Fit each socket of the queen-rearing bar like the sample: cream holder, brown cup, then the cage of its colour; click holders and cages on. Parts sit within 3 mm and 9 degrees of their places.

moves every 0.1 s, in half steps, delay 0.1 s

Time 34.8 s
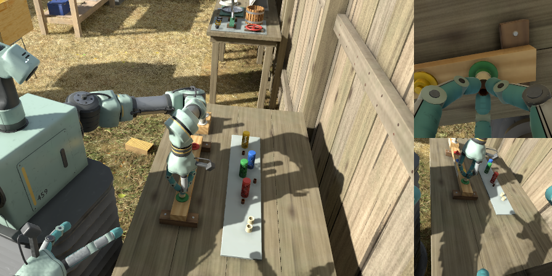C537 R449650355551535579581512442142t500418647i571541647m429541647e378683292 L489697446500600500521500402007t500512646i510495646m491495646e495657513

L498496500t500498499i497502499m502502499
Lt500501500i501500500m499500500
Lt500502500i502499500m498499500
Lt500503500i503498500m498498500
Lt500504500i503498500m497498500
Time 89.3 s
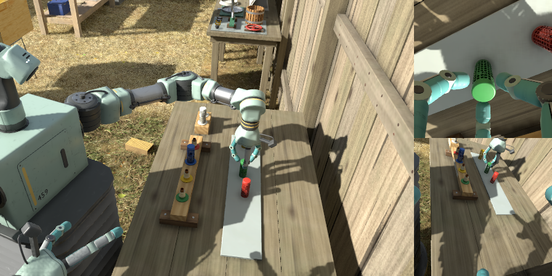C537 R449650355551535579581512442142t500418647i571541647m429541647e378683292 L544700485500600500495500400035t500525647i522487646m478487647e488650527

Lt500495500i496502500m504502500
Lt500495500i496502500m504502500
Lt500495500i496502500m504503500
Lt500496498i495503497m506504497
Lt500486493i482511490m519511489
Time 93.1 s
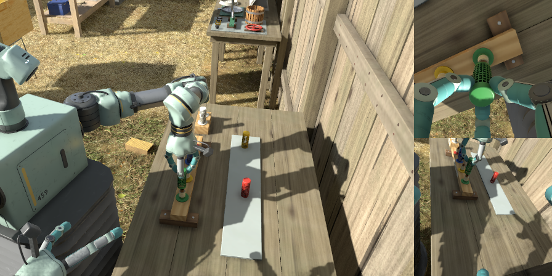C537 R449650355551535579581512442142t500418647i571541647m429541647e378684292 L489680446501600500495500400020t500517645i516490646m484490645e497645511

L498540500
L498542502
L498538502
L498530500
L498524500
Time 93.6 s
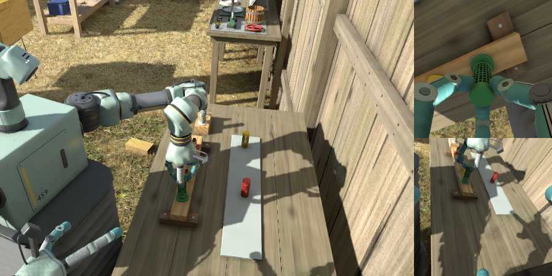C537 R449650355551535579581512442142t500418647i571541647m429541647e378684292 L489688446502600499495499400020t500517645i516490646m484490645e496650512

L498522502
L498522502
L498524502
L498530502
L498530502
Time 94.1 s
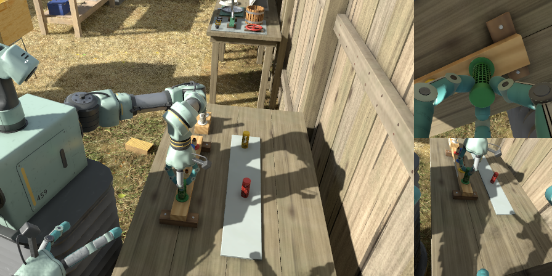C537 R448650355551535579581511442142t500418647i571541647m429541647e378683292 L489691445502600498495498400020t500517645i516490645m484490645e496653513

L500530504
hold
hold
hold
L498506502
L498492502
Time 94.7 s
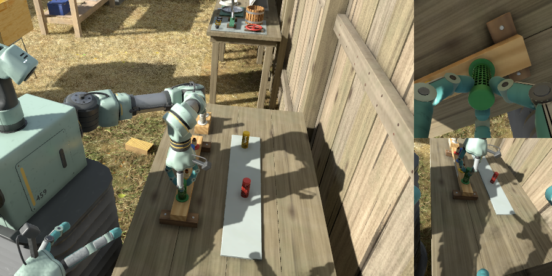C537 R448650355551535579581512442142t500418647i571541647m429541647e378684292 L490692445503600498496498400020t500516645i516490645m484490645e496653513

L498490502
hold
hold
hold
hold
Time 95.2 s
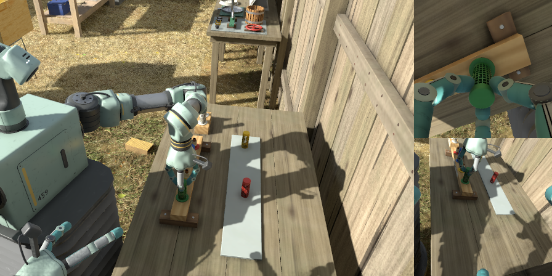C537 R449650355551535579581512442142t500418647i571541647m429541647e378684292 L490691445501600499495499400020t500517645i516490645m484491645e496653513

hold
Lt500487494i483510491m517510491
L498496502t500499500i499500500m501500500
Lt500501500i501499500m499499500
Lt500502499i502499499m498499499
Lt500503499i502499499m498499499
Lt500507500i505497500m495497500
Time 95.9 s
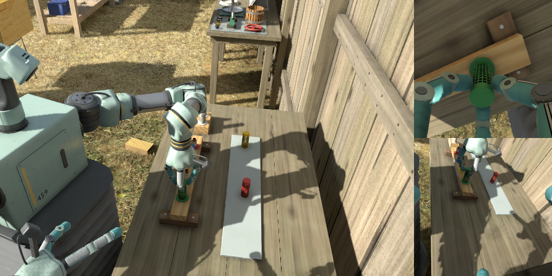C537 R449650355551535579581512442142t500418647i571541647m429541647e378683292 L490691446502600499495499400026t500520646i519489645m482489646e496652513

Lt500507501i505497501
Li503499501m496498501
hold
hold
L498500502t500501500i501500500
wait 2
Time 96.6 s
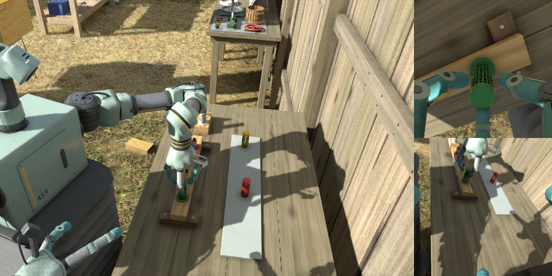C537 R449650355551535579581512442142t500418647i571541647m429541647e378684292 L490691446502600499495499400038t500527646i523487646m477486646e496652513

hold
L498474502m499500500
L506452504
L539442511
L576452521
L606470530502500502500
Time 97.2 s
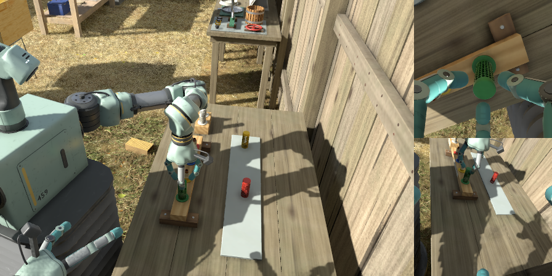C537 R449650355551535579581512442142t500418647i571541647m429541647e378684292 L490687446502600499495499400039t500528646i524486646m476486646e496649513

L621482533e493480515
L627492535
L627498535
L627504535
L625508535
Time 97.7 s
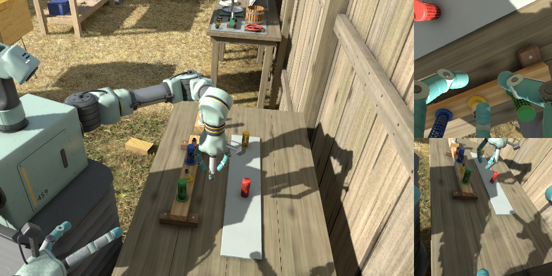C537 R449650355551535579581512442142t500418647i571541647m429541647e378684292 L515682452500600500495500400039t500528646i524486646m476486646e494644517

L621524533
L612538530502500500500
L586552524
L555556516
L525542508
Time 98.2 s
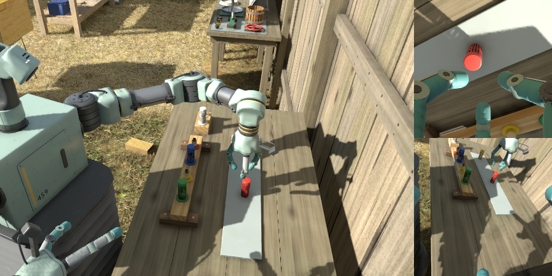C537 R449650355551535579581512442142t500418647i571541647m429541647e378683292 L540688459499600500495500400039t500528646i524486646m476486646e496643513

L506522504
hold
hold
L498498500
hold
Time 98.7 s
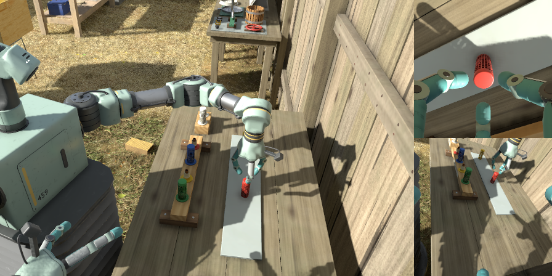C537 R449650355551535579581512442142t500418647i571541647m429541647e378683292 L543694460500600500495500400039t500528646i524486646m476486646e496646512

L498506500
L498518500498500500500
L498530500
L498536502
L498534502t500496500i497502500m504502500
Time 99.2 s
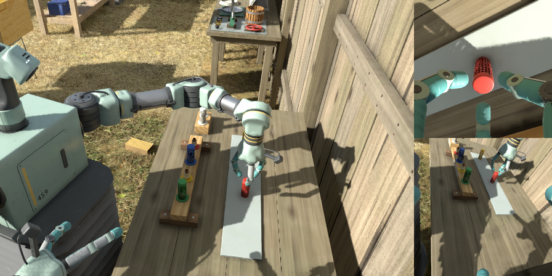C537 R449650355551535579581512442142t500418647i571541647m429541647e378683292 L543697460500600500495500400039t500528646i524486646m476486646e496647512

L498524502
L498512500t500496500i496502500m504502500
L498504500t500496500i496502500m504502500
Lt500496500m504502500
Lt500496500i496502500m504502500
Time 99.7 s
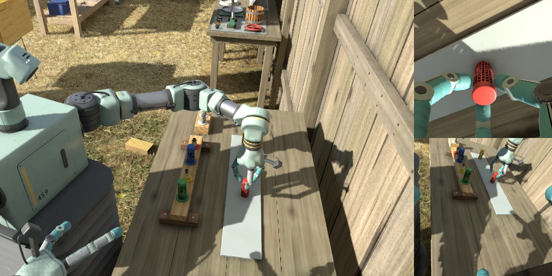C537 R449650355551535579581512442142t500418647i571541647m429541647e378683292 L543701460500600500495500400028t500522646i519489646m481489647e496650513

Lt500496500m504503500
Lt500499500i500499500m501501500
Lt500490496i488507494m513508493
Lt500481489i476514484m525514483
L498494500t500474484i468519476m532518475
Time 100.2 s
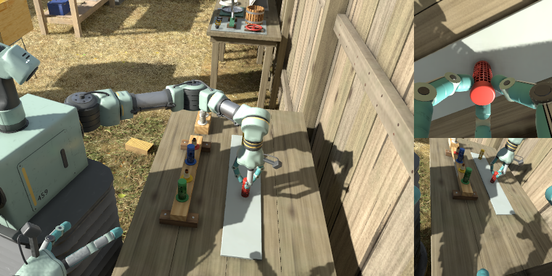C537 R449650355551535579581512442142t500418647i571541647m429541647e378684292 L543701460500600500495500400022t500519646i517490646m484491646e496650513

L496472502i470518477
L492444507t500476486m530518477
L481414519
L467398539
L448404562
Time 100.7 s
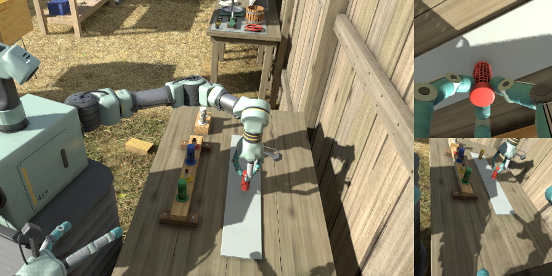C537 R449650355551535579581512442142t500418647i571541647m429541647e378684292 L542693462500600500495500400020t500517645i516491645m485491645e496647513

L432420581e455468575
L419448596
L413468603
L412482607
L410492607
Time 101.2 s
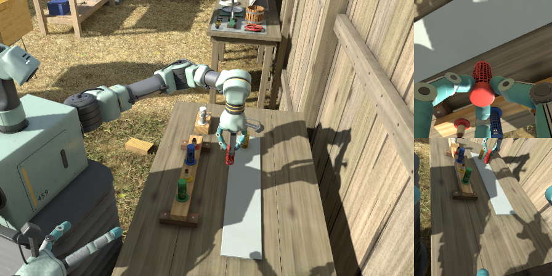C537 R449650355551535579581512442142t500418647i571541647m429541647e378684292 L528680479501600499495499400020t500517645i516491645m485491645e486640530

L410496607
L410498607
L410498607
L411498605
L421498592
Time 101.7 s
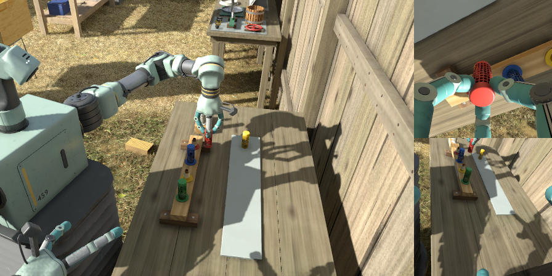C537 R449650355551535579581512442142t500418647i571541647m429541647e378684292 L509679501500600499495499400020t500517645i516491645m485491645e466642549

L435498573
L459498545
L480498522
hold
hold
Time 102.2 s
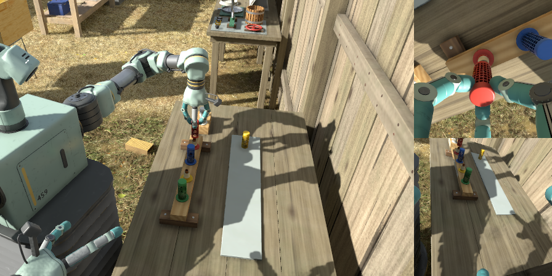C537 R449650355551535579581512442142t500418647i571541647m429541647e378684292 L499679513500600499495499400020t500517645i516491645m485491645e450644558

hold
hold
hold
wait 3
L496506496
L494516494
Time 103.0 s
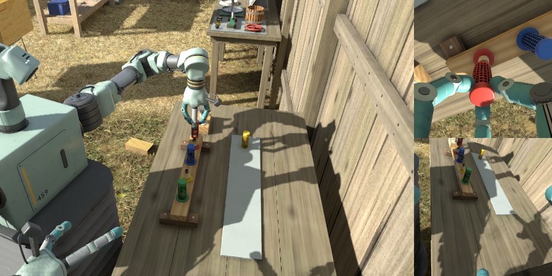C537 R449650355551535579581512442142t500418647i571541647m429541647e378684292 L499679513500600500495500400020t500517645i516491645m485491645e450644558

L494530494502500500500
L496538496
L498540498
L498536500
L498528500
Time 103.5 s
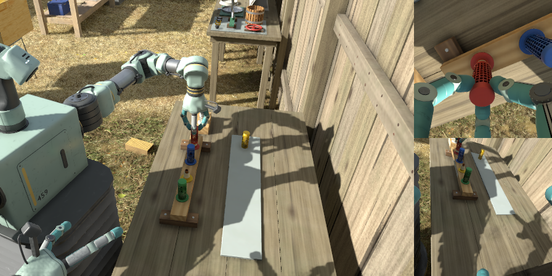C537 R449650355551535579581512442142t500418647i571541647m429541647e378684292 L499686512500600501495501400020t500517645i516491645m485491645e449645558

L498522500
L498520500i470517478
L498522500
L498524500
L496528500
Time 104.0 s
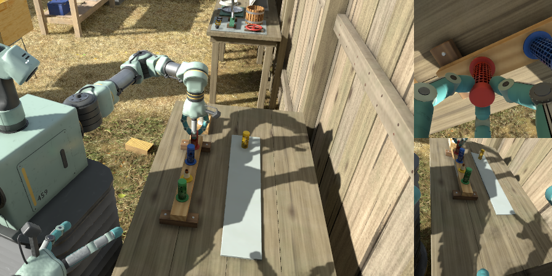C537 R449650355551535579581512442142t500418647i571541647m429541647e378684292 L499691512500600500495500400020t500517645i516490645m485491645e448645559

L498528502
hold
hold
hold
L498522502
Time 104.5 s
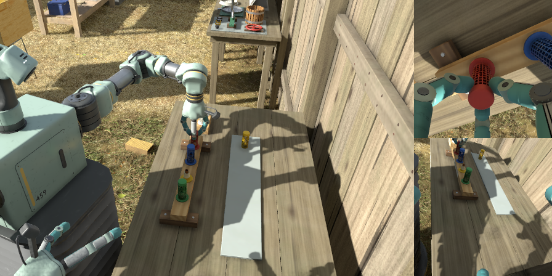C537 R448650354551535579581512442142t500418647i571541647m429541647e379684292 L499692512501600500496500400020t500516644i516490644m484490645e447645559

hold
L498512502
L498496502
L498490502
L498490502
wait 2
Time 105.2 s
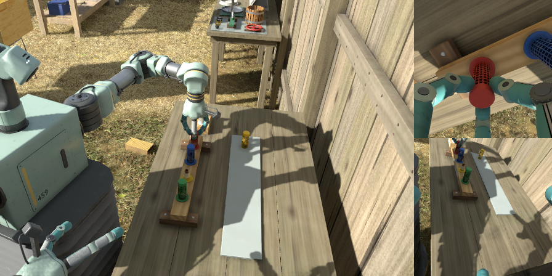C537 R449650355551535579581512442142t500418647i571541647m429541647e379684292 L499691512499600500495500400020t500517645i516490644m484491645e448645559

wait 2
Lt500482490i477514485m524514484
L498496498t500494497i492505496m509505496
Lt500501500i501500500m499500500
Lt500502500i502499500m498499500
Lt500503500i502499500m498499500
Lt500503500i503498500m497498500
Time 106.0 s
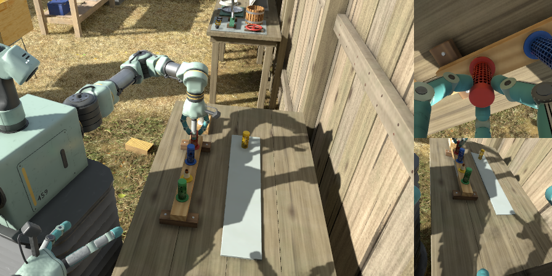C537 R449650355551535579581512442142t500418647i571541647m429541647e378684292 L499691512500600500495500400026t500519645i518489645m482489646e448645559

Lt500506501i505497501m495497500
Lt500506501i504498501
L498492500t500505501i503499501
L502472502m498499501
L517452507
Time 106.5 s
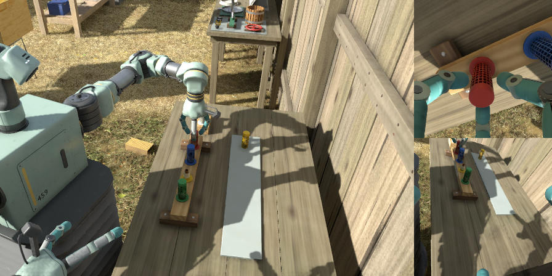C537 R449650355551535579581512442142t500418647i571541647m429541647e378684292 L499691512500600500495500400038t500527646i523487646m477486646e448645559

L555452518t500501500
L594466529
L625484537
L635494542
L640498544e582488444
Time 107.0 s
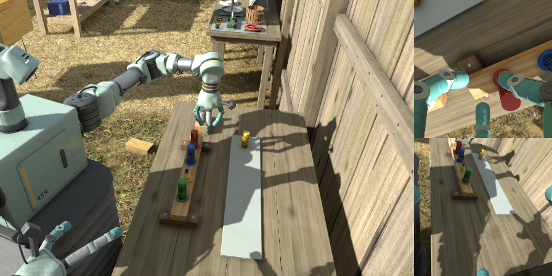C537 R449650355551535579581512442142t500418647i571541647m429541647e378684292 L514684517499600500495500400040t500528646i523487646m476486647e456644555

L638502544500500498500
L638512544
L629526541
L605544532
L574554523
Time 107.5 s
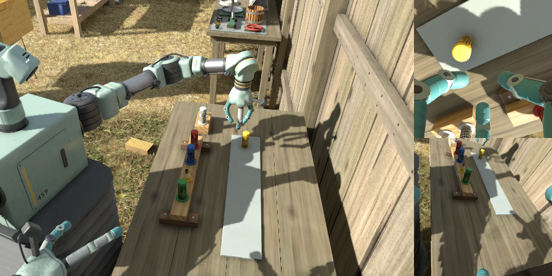C537 R449650355551535579581512442142t500418647i571541647m429541647e378684292 L543687526499600499495499400040t500528646i523487646m476486647e474642543

L539542513
hold
L502504502
hold
hold
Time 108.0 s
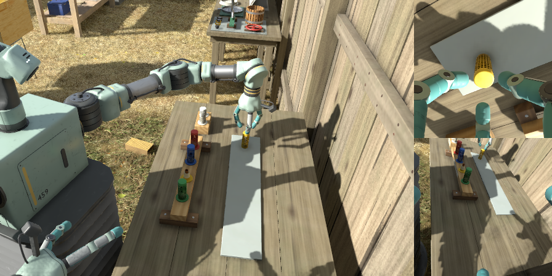C537 R449650355551535579581512442142t500418647i571541647m429541647e378683292 L550694529500600500495500400040t500528646i523487646m476486647e480643536

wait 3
L498496498
hold
hold
L498510498
L498522498
L498534498
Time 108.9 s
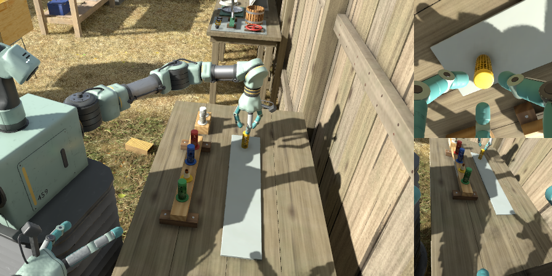C537 R449650355551535579581512442142t500418647i571541647m429541647e378683292 L550694528500600500495500400040t500528646i523487646m476486647e481644536

L496536500t500496500i497502500m504503500
L496528500t500495500i496502500m505503500
L496516500t500495500i496502500m505503500
L498506498t500495500i496502500m505503500
L498500498t500495500i496502500m505503500
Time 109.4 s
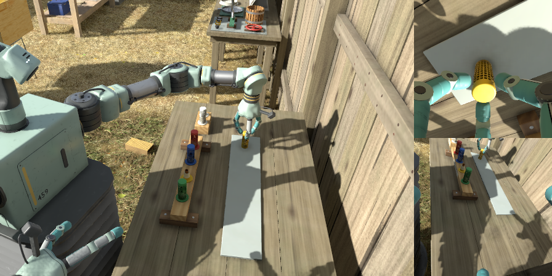C537 R449650355551535579581512442142t500418647i571541647m429541647e378683292 L550700528500600500495500400032t500524646i521488646m479488647e480646536

Lt500495500i496502500m505503499
Lt500499500i499500500m502501499
Lt500490495i487508493m514508492
Lt500480489i475515484m526515483
Lt500473484i468519475m533519475
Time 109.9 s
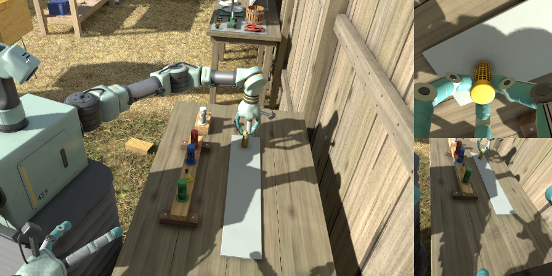C537 R449650355551535579581512442142t500418647i571541647m429541647e378683292 L551701528500600500495500400022t500519646i517490646m484491646e480647536

Lt500475485i468518476
L496482498m531518476
L494456498t500480489i474515483m525515483
L485426489t500483491i477513486m522513486
L470400472
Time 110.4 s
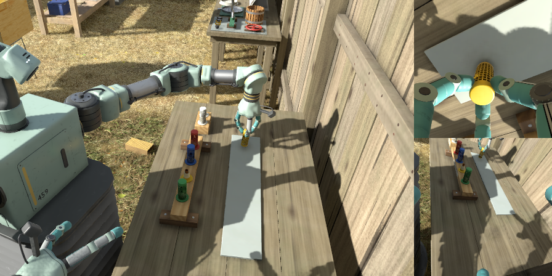C537 R449650355551535579581512442142t500418647i571541647m429541647e378684292 L550699528500600500495500400021t500518645i517490646m485491646e480646536

L448398450
L429410429
L413434414t500480490i474515483m525515483
L405458405t500478488i471517480m528517480
L400476399t500475485i469518476m531518476
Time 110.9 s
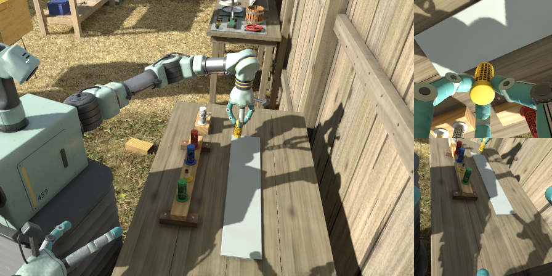C537 R449650355551535579581512442142t500418647i571541647m429541647e378683292 L539680516501600500495500400021t500518646i517490646m485491646e476640541

L396488397m531518477
L396494397
L396498395
L396498395
L396498395
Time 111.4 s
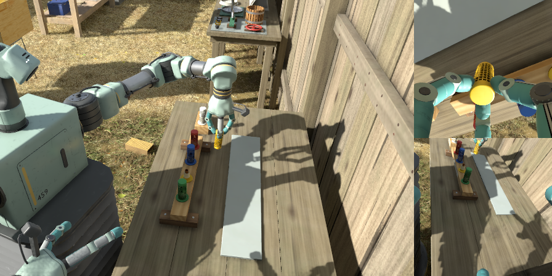C537 R449650355551535579581512442142t500418647i571541647m429541647e378683292 L519678495501600500495501400020t500518645i516490646m485491646e472641544

L396498397
L396500397
L405500405
L418500418
L439498440
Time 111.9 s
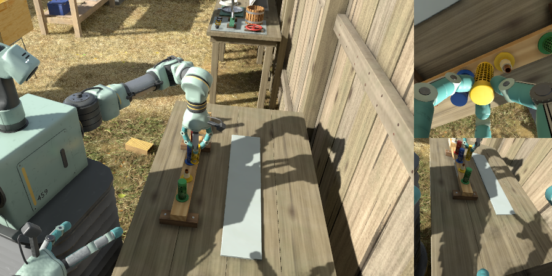C537 R449650355551535579581512442142t500418647i571541647m429541647e378683292 L500679476501600500495501400021t500518645i516490646m485491646e478641539

L463498467t500478488i471517479m528516480
Lt500483491i477514485m522513486
hold
hold
Li477513485
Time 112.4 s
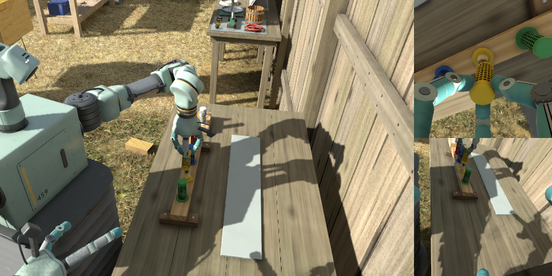C537 R449650355551535579581512442142t500418647i571541647m429541647e378683292 L492679468500600500495500400021t500518645i517491646m485491646e482642534

hold
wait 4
L498508500503500492500
L496518500505500484500
L496532500
L496540500503500490500
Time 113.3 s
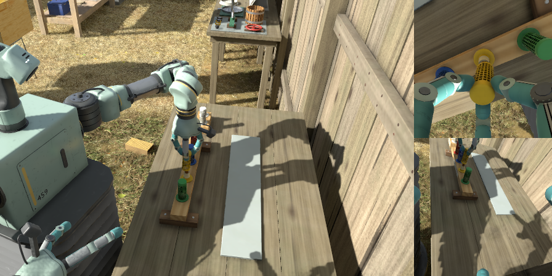C537 R449650355551535579581512442142t500418647i571541647m429541647e378683292 L493680468503600501496501400021t500518645i517490646m485491646e482642534

L498542500
L496538500
L498530500
L498524502
L498522502
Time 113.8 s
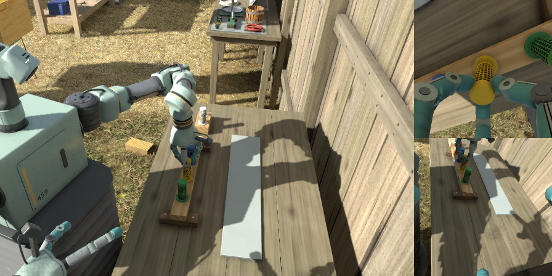C537 R449650355551535579581512442142t500418647i571541647m429541647e378683292 L492688468508600503496503400021t500518645i517490646m485491646e482646534

L498522502
L498524500
L498530500t500480489i474515482m525514484
L498530502t500478488i472516481m528517480
Lt500476486i469518478m530519477
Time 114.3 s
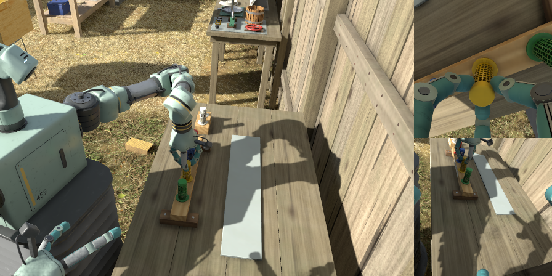C537 R448650355551535579581511442142t500418647i571541647m429541647e378683292 L492691468508600502496503400020t500517645i517490645m485490645e481647535

hold
hold
L500506504
L500494504
L500492502
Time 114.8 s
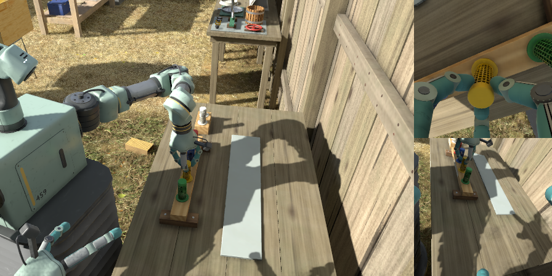C537 R448650354551535579581512442142t500418647i571541647m429541647e378684292 L492692468508600503496503400020t500517645i517491645m486490644e481648535

hold
L498494502
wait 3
L500496502t500487494i483509491m517510491
L500498502t500500499i499500500m501500500
Lt500501500i501499500m499499500
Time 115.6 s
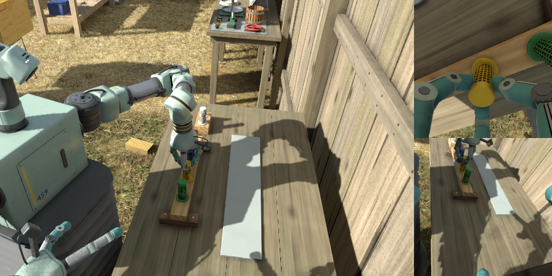C537 R449650355551535579581512442142t500418647i571541647m429541647e378683292 L492691468508600503496503400021t500518645i517491646m486491645e481647535

Lt500502500i502499500m498499500
Lt500503500i503498500m498499500
Lt500505500i504497500m495497500
Lt500506500m493497500
Lt500504501m495498501
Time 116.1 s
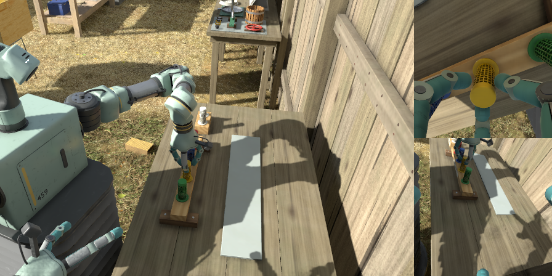C537 R449650355551535579581512442142t500418647i571541647m429541647e378683292 L493691468508600503496503400032t500524646i522488646m481488646e481647535

L496482500t500508501i507496501m492496501
L496456500t500515501i514492501m486492501
L498428500494502496500t500514500i513492500m487492500
L500412502481502489500t500509500m491495500
L506404504471504482500
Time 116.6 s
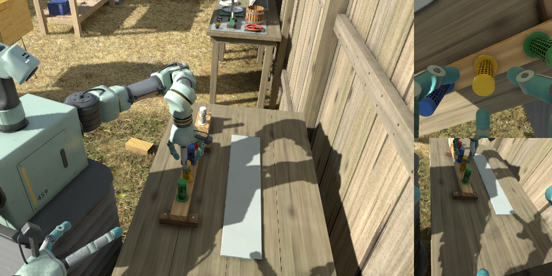C537 R449650355551535579581512442142t500418647i571541647m429541647e378683292 L493684468509600501495502400065t500541647i535480647m466480647e482645535

L516400505462504477500
L532404504460504475500t500501500
L550410500460504475500
L566424497460504477500
L580434496460504475500
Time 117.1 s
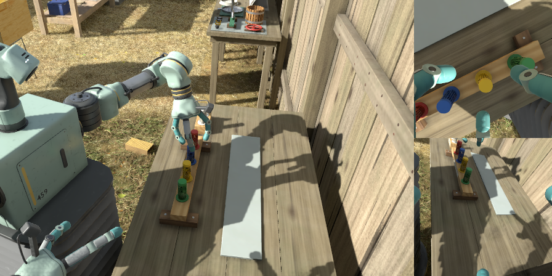C537 R449650355551535579581512442142t500418647i571541647m429541647e378684292 L498667468523595478491479403069t500543647i537479646m463479647e473641543

L588444496460502475500
L590448497460502475500
L590452497460502475500
L590452495460504475500
L582458496460504475500
